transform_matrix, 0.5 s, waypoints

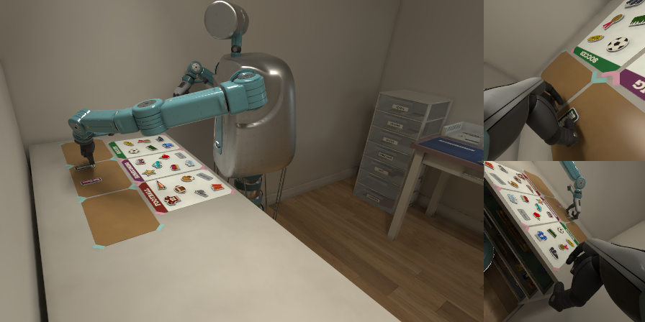R 286 -410 132, 0 0 -100, 76 65 0, 28, tips 16 17 106, 16 77 108, 6 43 74. L 637 -3 21, 0 0 -100, -44 90 0, 21, tips 17 -21 107, 17 -72 108, 6 -44 74. Base. Camera 282 1112 535, -20 -89 -41, -98 19 7
right matrix: -0.648 0.762 0.003 0.286 0.762 0.648 0.003 -0.410 0.001 0.005 -1.000 0.132; gripper: 0.028; thumb: 0.016 0.017 0.106; index: 0.016 0.077 0.108; middle: 0.006 0.043 0.074
left matrix: -0.896 -0.445 -0.005 0.637 -0.445 0.896 0.000 -0.003 0.004 0.002 -1.000 0.021; gripper: 0.021; thumb: 0.017 -0.021 0.107; index: 0.017 -0.072 0.108; middle: 0.006 -0.044 0.074
base: 0.000 0.000 0.000

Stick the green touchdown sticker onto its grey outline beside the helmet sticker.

left matrix: -0.900 -0.437 0.006 0.636 -0.437 0.900 -0.007 -0.003 -0.002 -0.009 -1.000 0.003; gripper: 0.022
